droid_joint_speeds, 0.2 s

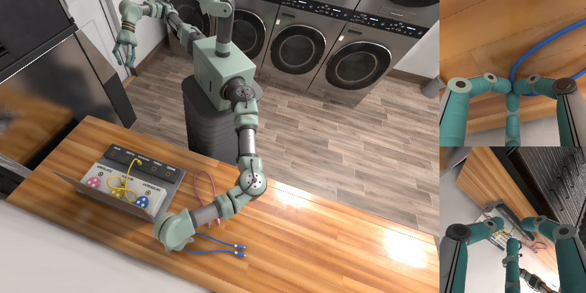R joints 102 90 -79 129 -89 73 44, 401 -301 213, 46 55 -69, -86 47 -20, 29, tips 0 -22 147, 19 11 146, -20 11 147. L joints 82 66 -80 72 -131 112 111, 500 540 22, 0 0 -100, -79 62 0, 5, tips 0 9 134, 10 -6 134, -9 -5 134. Torso joints 478. Base. Camera 468 667 866, -32 -42 -85, -86 50 8

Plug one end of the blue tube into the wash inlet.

[0.00, 0.00, 0.00, 0.00, 0.00, 0.00, 0.01, 0.80, 0.000, 0.000, 0.000, 0.000, 0.000, 0.000, 0.000, 0.000, 0.000, 0.62, 0.13, -0.18, 0.15, -0.29, 0.60, -0.47, 1.00, 0.000, 0.000, 0.000, 0.000, 0.000, 0.000, 0.000, 0.000, 0.000, 0.000, 0.000, 0.000, 0.00]
